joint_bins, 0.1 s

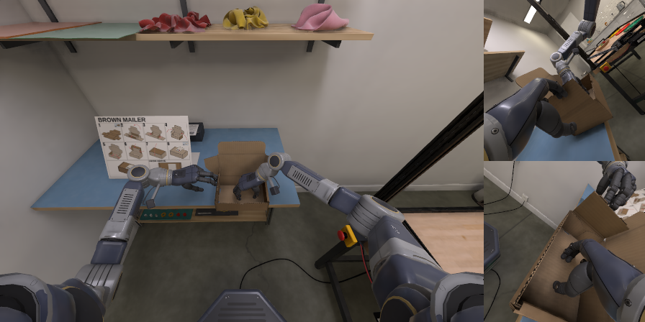R joints 26 59 -81 66 90 -64 -60, 508 -24 817, 0 0 -100, -1 100 0, 51, tips 15 14 124, 23 80 125, 7 80 125, -10 41 66, -22 39 60. L joints 52 37 -52 74 102 -83 -88, 501 138 908, 20 -59 -78, -5 79 -61, 61, tips 15 -9 124, 24 -83 125, 7 -88 125, -10 -40 66, -21 -39 60. Torso joints 575. Base. Head 0 45. Camera 113 0 1439, 71 0 -71, 0 -100 0

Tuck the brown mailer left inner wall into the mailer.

128 128 128 128 128 128 128 137 128 128 128 128 128 128 128 128 128 128 128 128 128 128 128 124 126 128 127 127 131 127 160 128 128 128 128 128 128 128 128 128 128 128 128 128 128 128 128 128 128 128 128 128
